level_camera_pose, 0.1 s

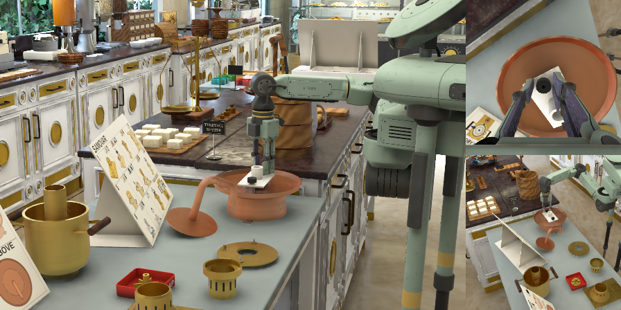R 89 546 1990, 0 100 0, 69 0 -72, 34. Base. Camera 668, 0 25 97, 100 0 0
R522637748500600500569500428034 B500500500

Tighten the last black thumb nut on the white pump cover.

R522637748500600500596500471034
